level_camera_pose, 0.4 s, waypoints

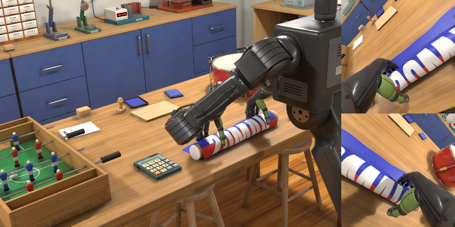R 307 800 1785, 12 98 -16, -60 20 77, 84, tips 15 -2 124, 21 96 125, 4 96 125, -13 96 121, -28 94 107. L 112 801 1624, 11 98 -17, 60 -20 -77, 84, tips 15 2 124, 21 -96 125, 4 -96 125, -13 -96 121, -27 -93 108. Base. Camera 851, -2 39 92, 100 6 0
R577700696512598484440520577084t500500500i500500500m500500500r500500500l500500500 L528700656511598483560480423084t500500500i500500500m500500500r500500500l500500500 B500500500

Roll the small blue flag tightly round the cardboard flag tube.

R578698694512598484440520577084 L530698653511598483560480423083t500500499i500501500l499497498
